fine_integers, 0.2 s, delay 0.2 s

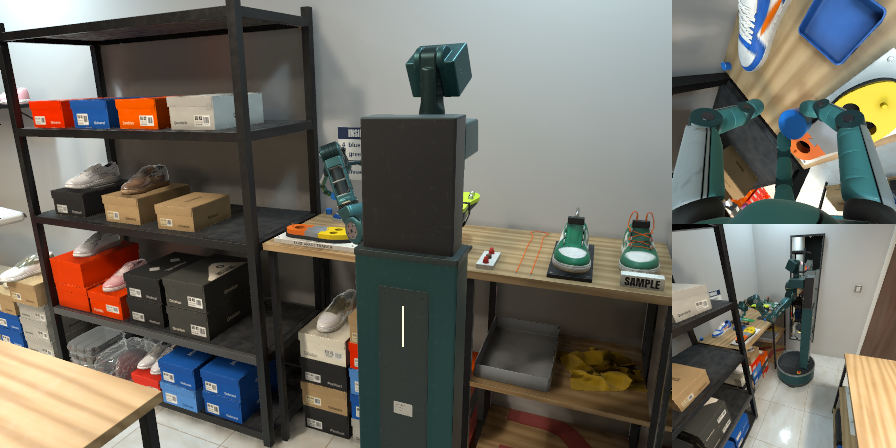R 458 467 172, 46 26 -85, -86 -10 -50, 46, tips 0 -36 152, 26 15 154, -24 14 153. Base. Camera -1168 -340 559, 86 43 -27, 44 -90 -3
45765,46682,17223,-19923,16829,-2607,4627,0,-3606,15216,2615,1510,15360,-2428,1402,15306,0,0,0

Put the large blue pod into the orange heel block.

40913,54760,12976,-21623,14380,-3489,3176,0,-3600,15219,2045,1227,15173,-1956,1147,15161,0,0,-2
